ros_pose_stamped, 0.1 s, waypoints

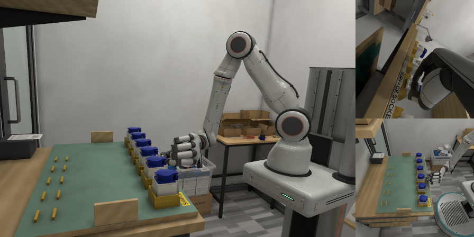R 513 -184 59, 99 -14 -9, 16 98 13, 0, tips 25 56 152, 27 75 154, 9 62 103, -14 57 91, -30 56 82. Base. Camera 882 575 380, -48 -85 -19, -87 48 5
pose: {position: {x: 0.5131, y: -0.1843, z: 0.0590}, orientation: {x: 0.103, y: 0.733, z: -0.004, w: 0.673}}
gripper: {position: 0.0000}
thumb: {thumb_x: 0.0251, thumb_y: 0.0559, thumb_z: 0.1522}
index: {index_x: 0.0273, index_y: 0.0749, index_z: 0.1543}
middle: {middle_x: 0.0087, middle_y: 0.0616, middle_z: 0.1026}
ring: {ring_x: -0.0143, ring_y: 0.0572, ring_z: 0.0913}
little: {little_x: -0.0302, little_y: 0.0559, little_z: 0.0820}
base: {forward: 0.0000, left: 0.0000, turn_left: 0.000}

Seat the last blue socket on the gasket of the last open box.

pose: {position: {x: 0.5133, y: -0.1845, z: 0.0591}, orientation: {x: 0.103, y: 0.732, z: -0.002, w: 0.674}}
thumb: {thumb_x: 0.0246, thumb_y: 0.0542, thumb_z: 0.1544}
index: {index_x: 0.0262, index_y: 0.0801, index_z: 0.1564}
middle: {middle_x: 0.0087, middle_y: 0.0616, middle_z: 0.1057}
ring: {ring_x: -0.0143, ring_y: 0.0569, ring_z: 0.0939}
little: {little_x: -0.0295, little_y: 0.0557, little_z: 0.0844}
base: {forward: 0.0004, left: -0.0005, turn_left: 0.000}
